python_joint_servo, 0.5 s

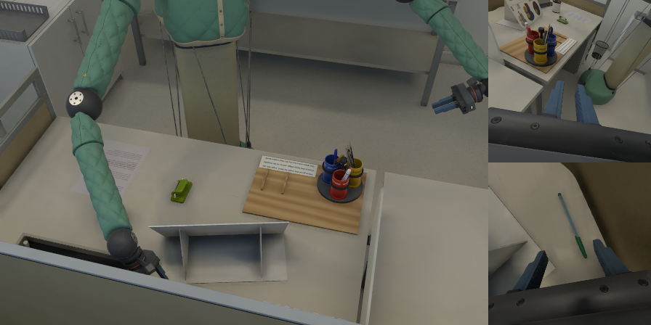R joints 62 27 -74 43 -90 54 134, 1044 -293 65, 25 34 -91, 80 -60 0, 73. L joints 39 77 -60 57 148 -104 -123, 587 787 240, -9 -91 -40, -100 9 0, 19. Torso joints 836. Base. Camera 1929 -123 1519, -68 9 -72, 17 99 -3
right.servo_j([1.085, 0.480, -1.299, 0.759, -1.566, 0.951, 2.335])
right.gripper.move(0.073)
left.servo_j([0.677, 1.336, -1.044, 1.003, 2.587, -1.809, -2.150])
left.gripper.move(0.019)
torso.move(0.836)
base.move(0.000, 0.000, 0.000)

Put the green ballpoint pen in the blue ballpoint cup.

right.servo_j([1.073, 0.453, -1.297, 0.710, -1.563, 0.932, 2.316])
left.servo_j([0.678, 1.335, -1.044, 0.999, 2.586, -1.810, -2.150])
